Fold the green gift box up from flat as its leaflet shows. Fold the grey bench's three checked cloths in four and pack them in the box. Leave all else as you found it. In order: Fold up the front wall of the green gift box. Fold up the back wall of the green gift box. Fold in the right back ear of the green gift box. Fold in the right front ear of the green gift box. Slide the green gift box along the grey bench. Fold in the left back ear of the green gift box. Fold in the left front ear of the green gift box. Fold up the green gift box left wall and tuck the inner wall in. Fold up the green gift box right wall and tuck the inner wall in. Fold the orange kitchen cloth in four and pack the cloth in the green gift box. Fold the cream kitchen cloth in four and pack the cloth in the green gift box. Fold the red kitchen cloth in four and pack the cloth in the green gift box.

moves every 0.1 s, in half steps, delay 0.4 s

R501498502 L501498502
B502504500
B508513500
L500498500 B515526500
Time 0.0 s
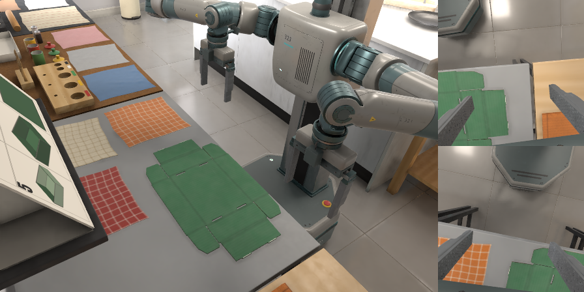C539 R503654513500600500560500420128e449597577 L560652389500600500560500420128e644598397

B522537500
B528546500
B531552501
B532553500
B530550500
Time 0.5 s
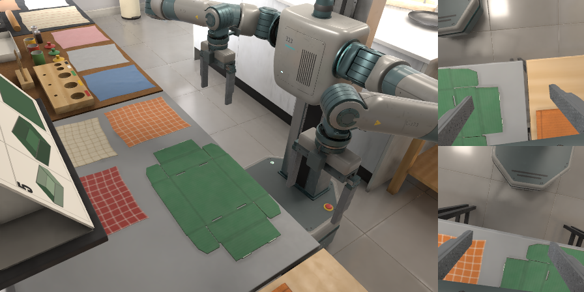C539 R503654506500600500560500420128e450597571 L561652382500600500560499420128e645598391

R500498506 B526544500
B520535501
B514523500
B506510500
hold
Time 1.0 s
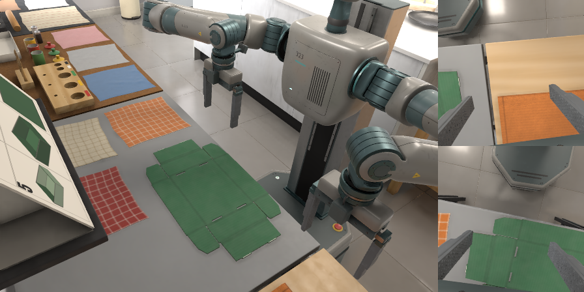C539 R507654473500600501560501420128e453597541 L565653350500600500560500420128e648598361

hold
hold
hold
hold
hold
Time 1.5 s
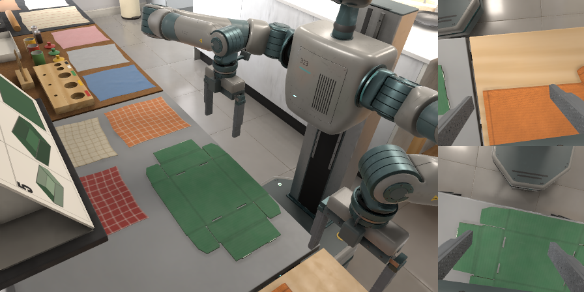C539 R508654465500600500560500420128e454598529 L566652341500600500560500420128e649598349

hold
hold
hold
hold
R504502501499494502500 L492498512501506502497
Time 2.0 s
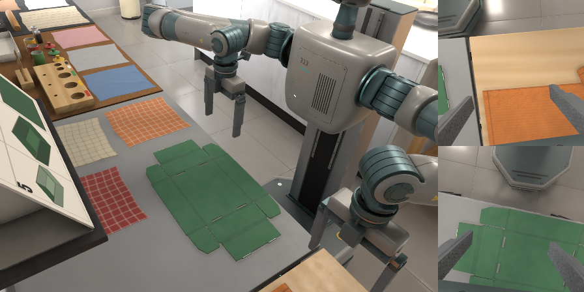C539 R508654464500600500560501420128e455598529 L566652341500600500560500420128e650598349

R506506500499488502496 L483498524500514506491
R511510497501478504500 L473498538501524511500
R512512493501472504497 L466498547501530513494
R515514492500468506500 L458500555502534515500
R517516490500466506497 L454502562504536516493
R517518490500464506500 L451504565503540518500
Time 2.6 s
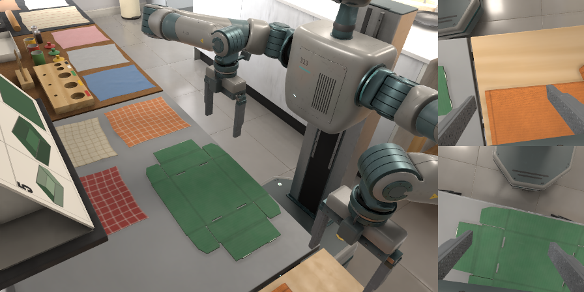C539 R508654464499600500562501422125e455598528 L565652342499600501558501418119e649598349

R519518491500462506497 L450502567503540518494e482502497
R519518491500462506500 L450504567503540518500e482500497
R517518490500462506497 L450506569503540518493
R517518490502464507500 L450508569503540518500
R518518488502464509500 L450510569503540518494
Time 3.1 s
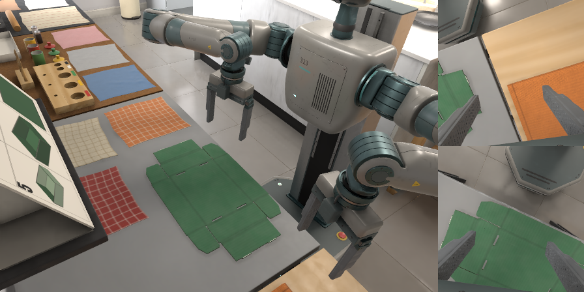C539 R511658462495600500578504438119e456599522 L556653353489599504536507407106e648600349

R520518489500464508500 L450510569503540518500
R517516490500462508495 L449510571503540518493
R517516490500462506500 L449512571503540518500
R517516490500464506497 L449512573503540519494e462512496
R520518489500464506500 L449514573503540518500e460512495
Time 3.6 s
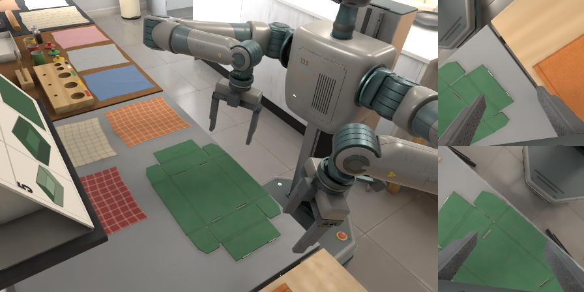C539 R515662459490599500592509462113e458602514 L545655367479597511505512401087e643600348

R520518489500464506497 L451516572503538518493e457512497
R520518489500462506500 L451518574503538518500e455516496
R518518488500462506497 L451518574503540518494e451520497
R518516488500462506500 L448518575503540519500e451522497
R518516488500464506500 L449520573503540518494
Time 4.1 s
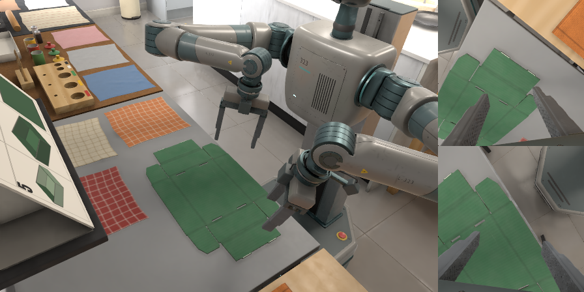C539 R519666456485599497598514488105e460604508 L534658382471594520474513404074e636603347

R520516489500464506500 L449522573503540518500
R520518489500464506495 L451526574503538518500
R520518489502462507500 L450536576503536518500
R518518488500462508500 L450546576503534518496e434542507
R517516490500466506500 L451556572502532515500e436544507
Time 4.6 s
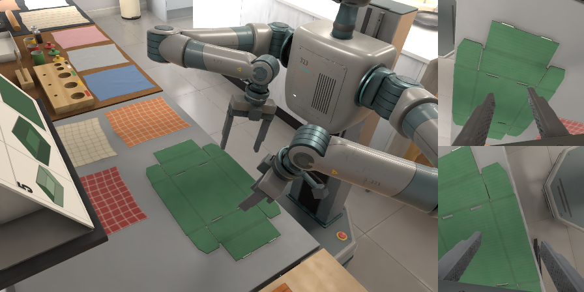C539 R523670453482598493597519516099e462606501 L524662397467589532446510416055e625606346

R517514490500470506496 L455562565503530513500e435546509
R514512494501474504500 L464556555501524511500
R512508495499480504500 L471546544502518509500
R507504498499486502500 L484526529500510506500
L492512514
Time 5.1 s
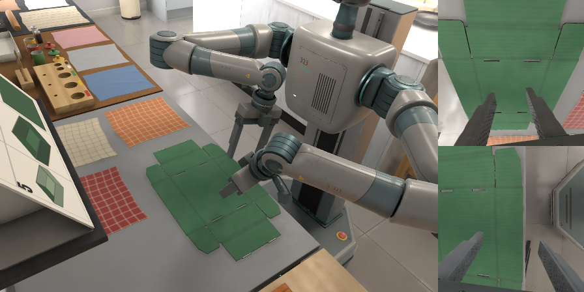C539 R526674450479597488588524542094e465608496 L513671412467584543425504434051e612614347

hold
hold
hold
L501498502
hold
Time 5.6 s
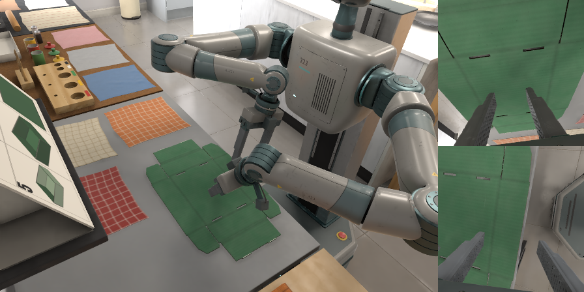C539 R528676449479597486580526554090e466609494 L507680420468582548417500444051e604621349

R501498504 L503496505
hold
R501496504
hold
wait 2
L500510500
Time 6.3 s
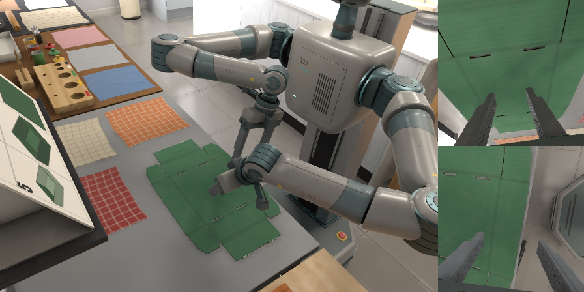C539 R528676449479597486580526554090e466609494 L507680421468582548417500444051e604621349

L498524499
L496536499
L496536499500502500500
L498524499
L500512500
hold
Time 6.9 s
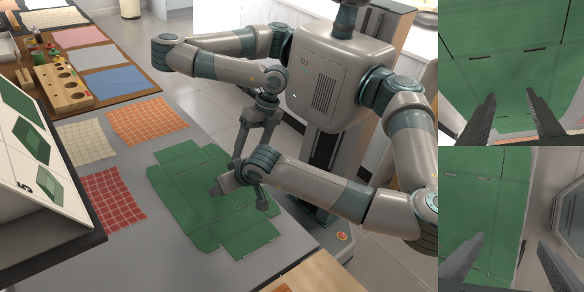C539 R528676449479597486580526554090e466609494 L507681420468582548417500444051e604621349

hold
hold
hold
L501502502
L501504502
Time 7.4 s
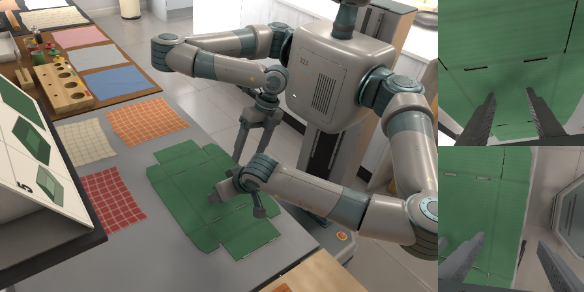C539 R528676449479597486580526554090e466609494 L507686420468582548416500445051e603625349

L501506502
L499504502
L499504502
L499506502
L501506502
L501506502
L501506502
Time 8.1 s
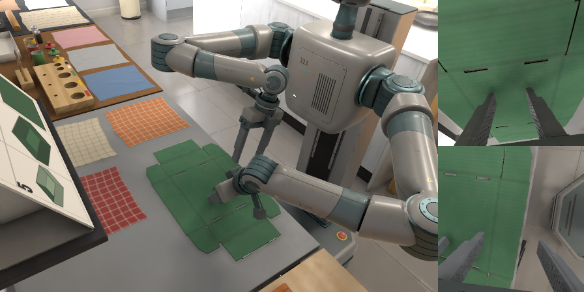C539 R528676449479597486580526554090e466609494 L507687420468582548416500445051e603625349

L501506502
L499508502
L499498502
hold
hold
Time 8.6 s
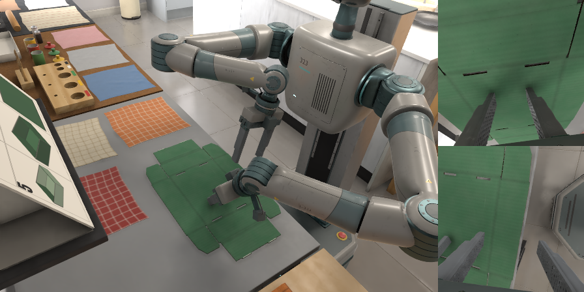C539 R529676449479597486580526554090e466609494 L507689420468582548416500445051e604626349

hold
hold
hold
hold
L501502502
L501504502
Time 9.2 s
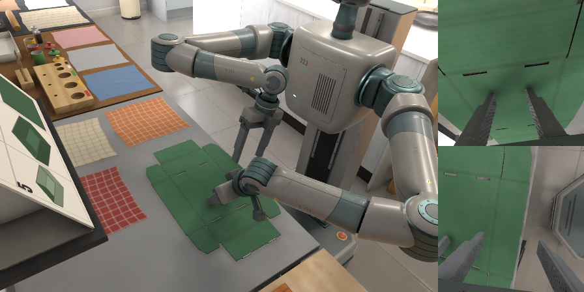C539 R528676449479597486580526554090e466609494 L507689420468582548416500445051e603626349

L501506502
hold
L505506505
L508508508
L512508509
L515508512
L515508512
L515508512
L513508512
hold
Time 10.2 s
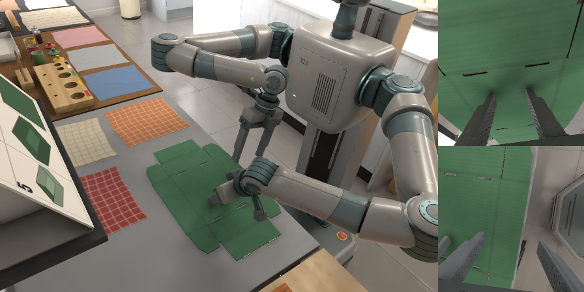C539 R528676449479597486580526554090e466609494 L507689420468582548417500445050e604626349

L508508508
hold
hold
hold
hold
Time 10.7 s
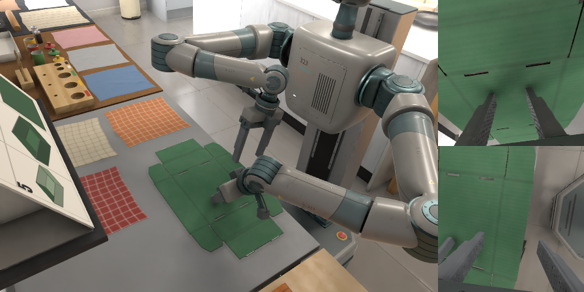C539 R529676449479597486580526554090e466609494 L509689421468581548417500445050e605626349

R499506502
R499516502
R496528501
R494536498
R491540495
R489542495
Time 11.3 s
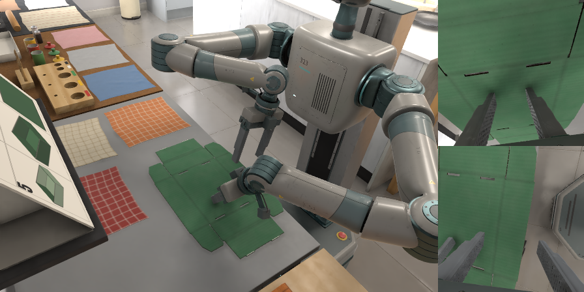C539 R528676449479597486580526554090e466609494 L509689422468582548417500445051e605626349

R484540491
R484538491
R484530491
R487520494
R492510498
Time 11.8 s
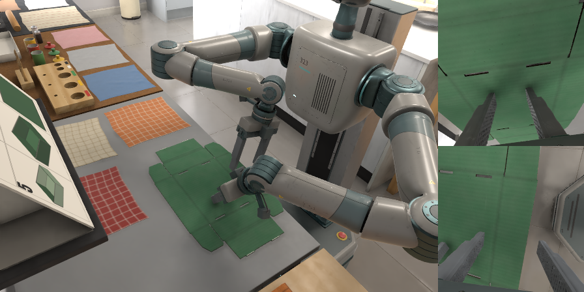C539 R527684448479597486580525554090e465615494 L509689422468582548417500445051e605626349

R496504499
hold
hold
hold
R499498502
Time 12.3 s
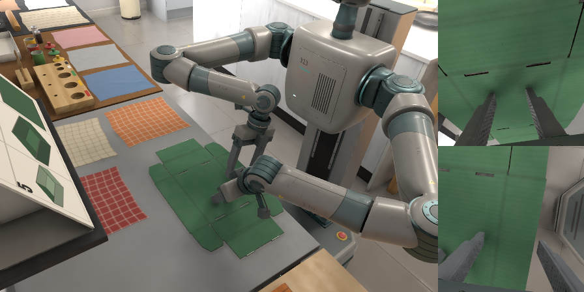C539 R524690446479597486580526554090e464619496 L509689422468582548417500445051e605626349

R498498499
R496498499
R496498499
R496498499
R496498499
R496498499
R496498499
R496498499
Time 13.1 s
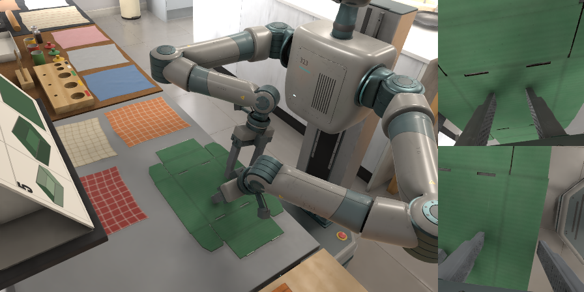C539 R523690446479597486580526554090e464619497 L509689422468582548417500445051e605626349

R494498498
R499498502
hold
hold
hold
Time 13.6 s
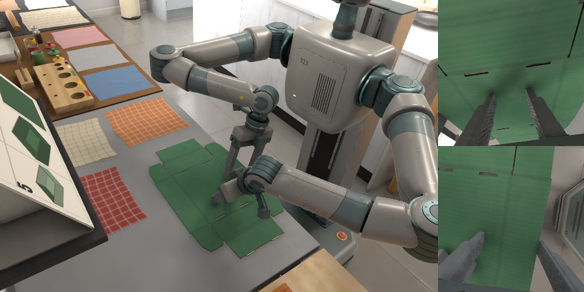C539 R523690445479597486580525554090e464619497 L509689422468582548417500445051e605626349

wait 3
R498498499
R498492499
R496484499
R496478499498500501500
R494476498
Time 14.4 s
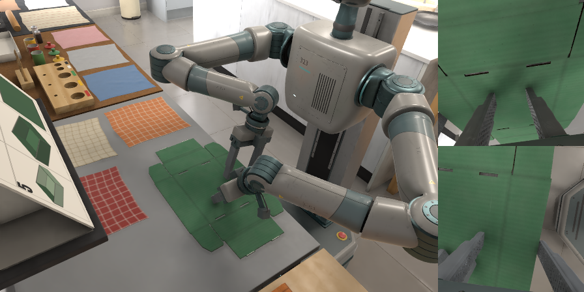C539 R523690445479597486580525554090e464619497 L509689422468582548417500445051e605626349

R495476496
R493476496
R493476494
R491474494
R489476493
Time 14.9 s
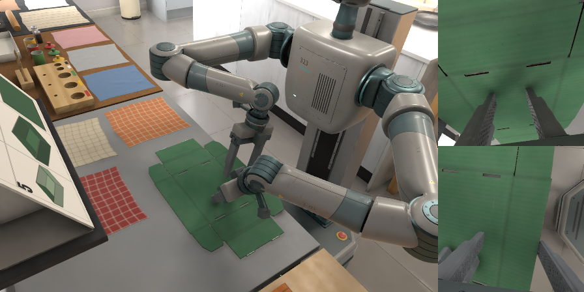C539 R522687445479597486580526554091e464617497 L509689422468582548417499445051e605626349

R488476492
R488478492
R488480491
R488484492
R489488493
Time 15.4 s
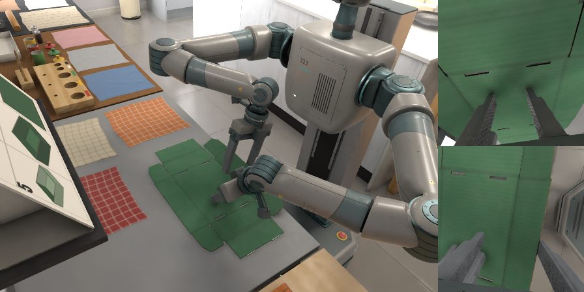C539 R521682444479597486580526554091e463614498 L509689422468582548417499445050e605626349

hold
hold
hold
hold
L503510505
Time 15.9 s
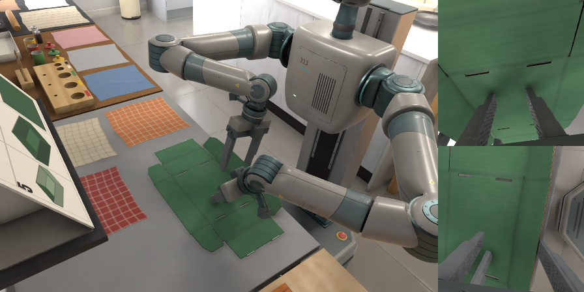C539 R519679443479597486580525554091e463612499 L509689422468582548417500445050e605626349

L503512505
L503514505
L503516505
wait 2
R495496495
R491492494
R486488490
R481488486
R478490483
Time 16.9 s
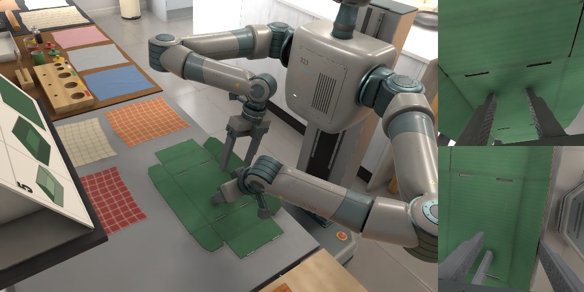C539 R519679443479597486580526554091e463612499 L509689422468581548417500445050e605627349

R474492482
R474494482
R471494484
R471496484
R471498484
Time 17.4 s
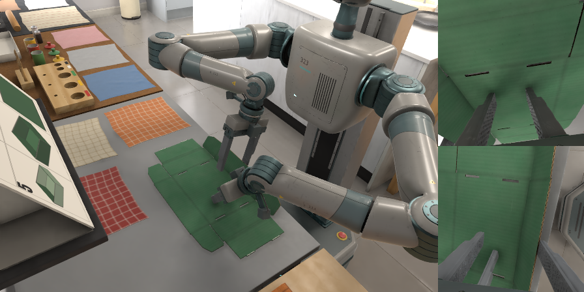C539 R516677441479597486580525554091e462611500 L509689422468581548417500445050e605627349

R473500484
R473500484
R475502485
R475502485
R480504488
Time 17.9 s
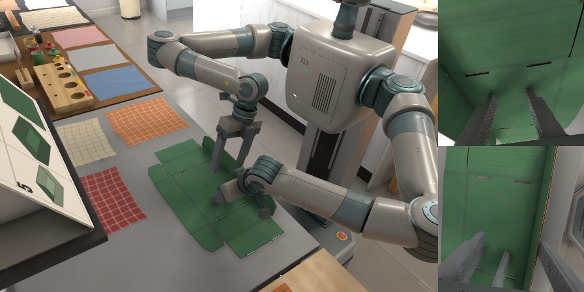C539 R511676438479597486580525554091e461610502 L509689422468581548417500445050e605627349

R484504491
R489502495
hold
hold
hold
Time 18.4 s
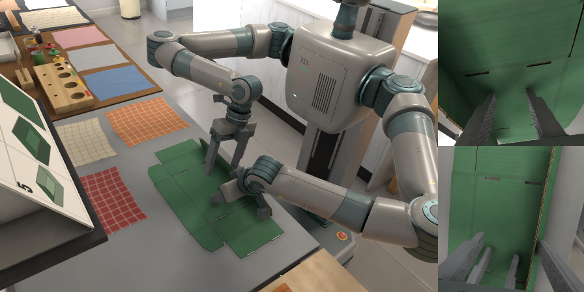C539 R507676435479597486580525554090e461611504 L509689422468581548417500445050e605627349

R501498504
R506498508
R515496512
R522494517
R526494519
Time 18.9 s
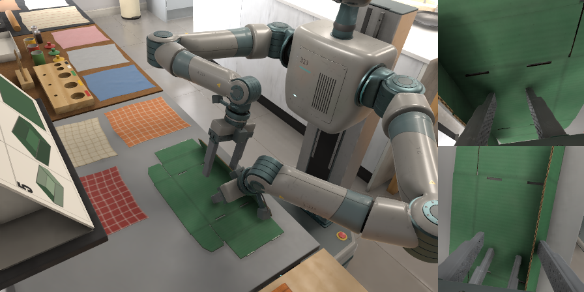C539 R506677434479597486580526554090e461611504 L509689422468581548417500445050e605627349

R526492519
R522492517
R517494513
R512496509
hold
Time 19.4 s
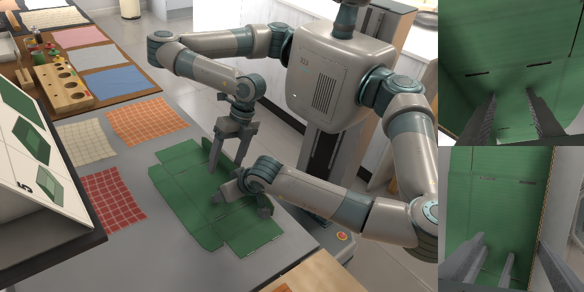C539 R510676437479597485580526554090e461610503 L509689422468581548417500445050e605627349

hold
hold
hold
L503516505499500498488
L503514505
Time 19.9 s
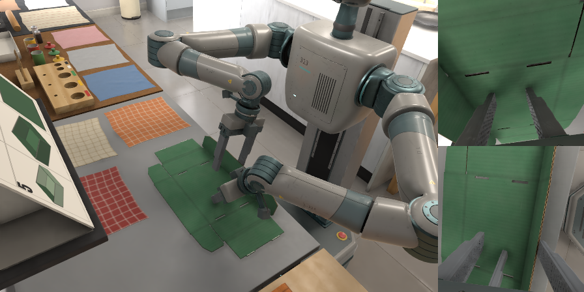C539 R513675439478596485580526554090e462610502 L509689422468581548417500445050e605627349

hold
hold
L501514502499500498486
hold
L501514502
hold
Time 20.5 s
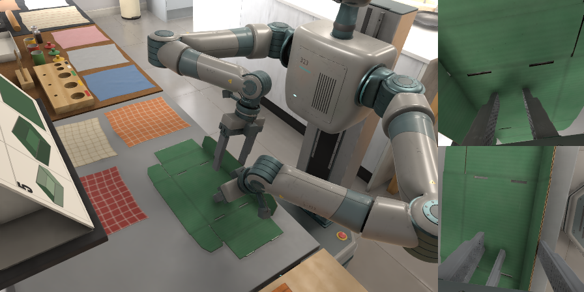C539 R514675439478596485580526554090e462610502 L510689422468581548417500445040e605627349

L501514502498500499491
hold
hold
hold
L501512502
hold
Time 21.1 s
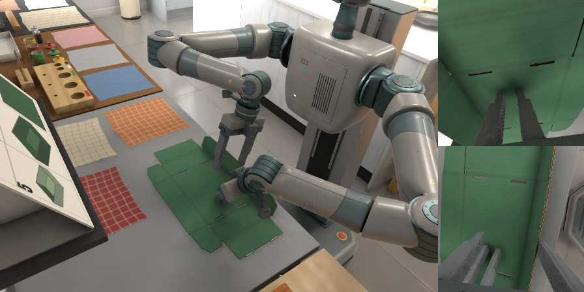C539 R513675439478597485580526554090e462610502 L510689422468581548417500445019e605627349

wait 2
L501506502
L501498504
L493498502499500498500
L485496502499498498500
L483498502
hold
L498500501
L502500501500500500500
hold
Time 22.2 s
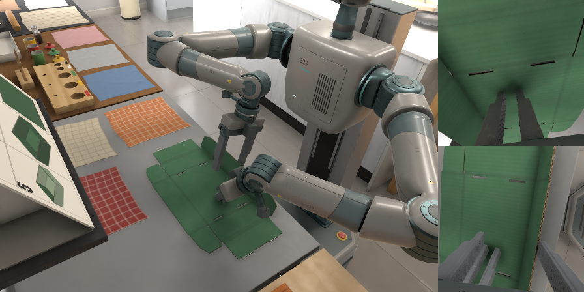C539 R513675439478597485580526554090e462610502 L509689422468582548417500444018e604626349

hold
hold
hold
R502498507 L499496502
R504496509 L499492502
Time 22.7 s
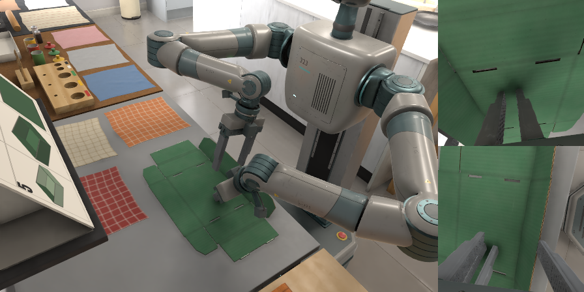C539 R513675439478596485580526554090e462609502 L507689422468582547417501444018e603626349

R508496515
R510496517500498500500 L499492502500500500494
R512500518 L496494499
R512502518 L491496495500500500490
R510510515 L486498492
R507514512 L486500492499500502489
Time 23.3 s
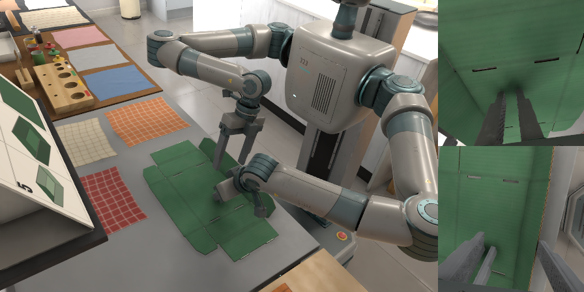C539 R514675440478596485580526554090e462609502 L507688421468582547417501444018e603626349

R502518507 L488500492
R498516501
R495514496 L496502499
R493510496 L499504502
L499504502
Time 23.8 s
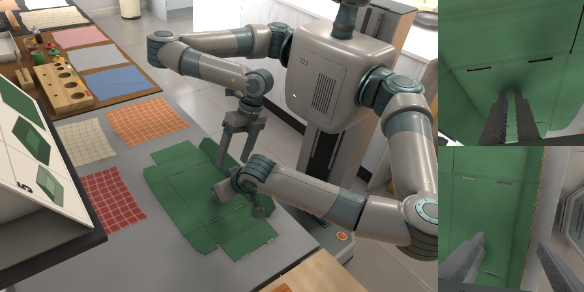C539 R516676443478596485580526554090e462610502 L505688420468582548417501444004e602626350

hold
hold
hold
L501502502
L501506502
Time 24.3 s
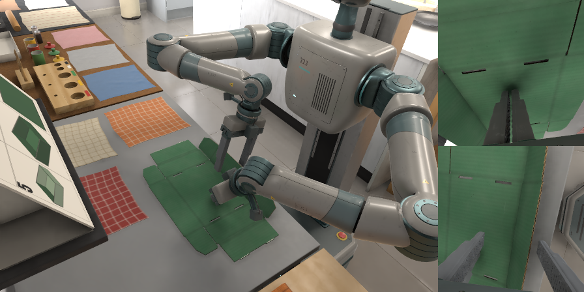C539 R515679442479597485580526554090e461612502 L504688419468582548417500444004e602627350

L501510502
L501512502
hold
hold
L501514502
hold
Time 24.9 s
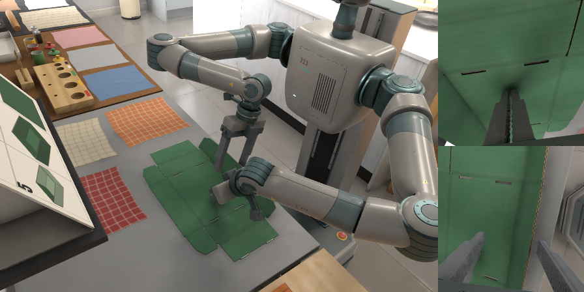C539 R515679442478596485580526554090e461612502 L504689419467582548417500444004e602627350

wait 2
R494496498
R491494495
R483490493
R480490490
R476490489
R475490487
